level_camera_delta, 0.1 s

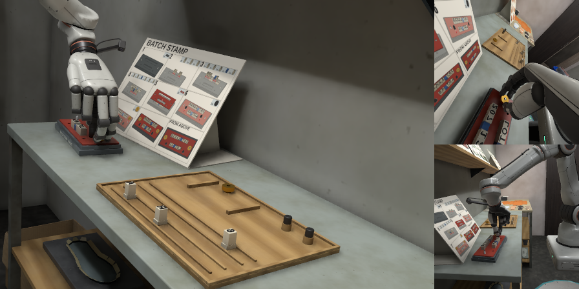R -249 337 1179, 2 100 -1, 51 -2 -86, 12, tips 10 51 174, 35 82 177, 8 87 177, -14 60 80, -31 59 72. Base. Camera 388, 3 27 96, 99 -12 0

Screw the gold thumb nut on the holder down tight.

R499501498499501500488t521532488i495486494m500483492r499502499l501500500 B500500500
